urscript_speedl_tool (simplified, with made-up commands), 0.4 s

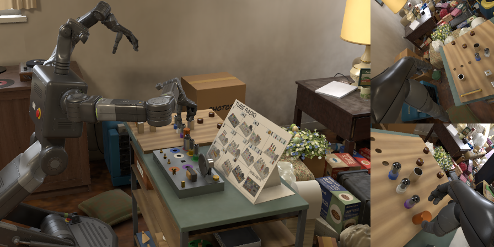R 4 880 2109, -1 100 0, 66 0 75, 45, tips 15 16 124, 24 77 126, 7 77 126, -10 41 65, -21 40 58. L -290 602 2331, 0 100 0, -88 0 -47, 96, tips 15 12 123, 21 -106 124, 4 -106 125, -13 -107 122, -28 -104 102. Base. Camera 1006, 0 39 92, 100 -1 0

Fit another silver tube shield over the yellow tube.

right: speedl(in_tool([0.112, 0.190, 0.015, 0.00, -0.02, -0.27]), a=5)
right: rq_move(134)
right: set_thumb([0.000, 0.000, 0.000])
right: set_index([0.000, 0.000, 0.000])
right: set_middle([0.000, 0.000, 0.000])
right: set_ring([0.000, -0.002, 0.001])
right: set_little([-0.002, 0.000, 0.003])
left: speedl(in_tool([-0.001, 0.001, 0.000, 0.00, 0.00, 0.00]), a=5)
left: rq_move(0)
left: set_thumb([0.000, 0.000, 0.000])
left: set_index([0.000, 0.000, 0.000])
left: set_middle([0.000, 0.000, 0.000])
left: set_ring([0.000, 0.000, 0.000])
left: set_little([0.000, 0.000, 0.000])
set_base([0.000, 0.000, 0.000])
